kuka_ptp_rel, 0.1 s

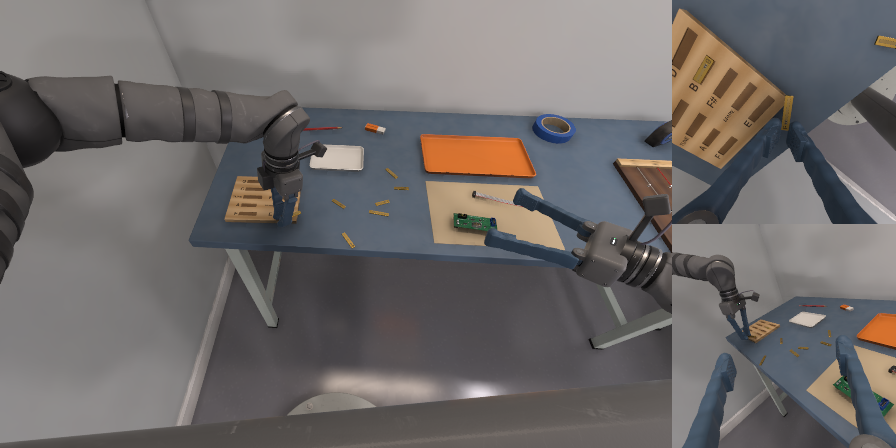R joints -45 46 35 127 137 -48 129, 393 -332 187, 69 70 -18, 69 -71 -14, 124. L joints 92 17 -113 86 -112 90 -24, 533 81 46, -6 12 -99, -90 -43 0, 8. Camera 93 -6 617, 58 -5 -81, -8 -100 0

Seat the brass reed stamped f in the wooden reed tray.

L: PTP_REL {A1 0.69, A2 1.31, A3 -1.38, A4 -0.32, A5 -0.04, A6 -0.66, A7 -6.30}
L: GRIP(8.0)
